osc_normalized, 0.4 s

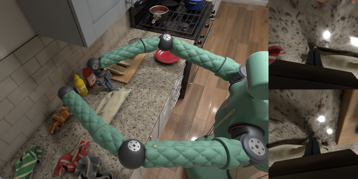R 895 23 461, -41 6 -91, -14 -99 0, 2. L 933 280 463, -41 7 -91, -15 -99 -1, 2. Base. Camera 411 681 1366, 27 -58 -76, -94 -33 -8

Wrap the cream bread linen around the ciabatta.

[-0.003, -0.001, -0.018, 0.003, 0.020, 0.001, 0.97, -0.002, 0.000, -0.025, -0.002, 0.009, 0.001, 1.00, 0.000, 0.000, 0.000]
